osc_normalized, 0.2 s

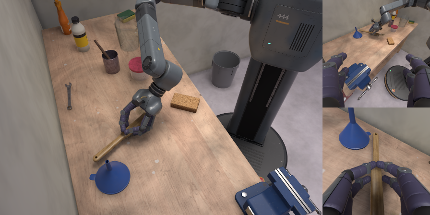R 575 -437 932, 60 -35 -72, -26 -93 24, 0, tips 22 -7 175, 22 9 176, -22 24 176, -22 -24 175. L 508 167 1189, -1 -82 -57, -100 0 2, 151, tips 22 88 176, 22 -88 176, -22 -88 176, -22 88 176. Camera 1034 -62 1747, -57 -29 -77, -44 90 -2

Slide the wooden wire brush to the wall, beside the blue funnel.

[0.121, -0.158, 0.000, 0.007, -0.005, 0.221, 1.00, 0.000, 0.000, 0.000, 0.000, 0.006, -0.004, 0.000, 0.000, 0.000, 0.000, 0.000, 0.000, 0.000, 0.000, 0.000, 0.000, 0.000, 0.000, -1.00, 0.000, 0.000, 0.000, 0.000, 0.000, 0.000, 0.000, 0.000, 0.000, 0.000, 0.000, 0.000]
